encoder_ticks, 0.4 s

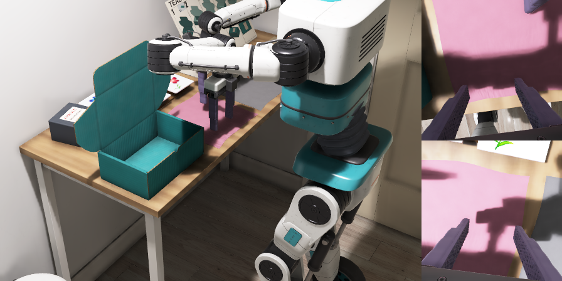R joints 74 21 -89 87 -104 85 -111, 468 -64 50, -1 0 -100, -2 -100 0, 74. L joints 87 21 -108 112 -100 73 -89, 354 50 49, 0 0 -100, -3 -100 0, 75. Torso joints 377. Base. Camera -510 1440 1106, 45 -69 -57, -84 -54 0
2895,2281,1033,3039,864,3013,780,74,3035,2291,817,3318,905,2883,1033,75,377,0,0,2048

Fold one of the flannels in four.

2905,2144,1039,2810,878,3000,691,74,3016,2211,829,3238,913,2886,1035,75,377,0,0,2048
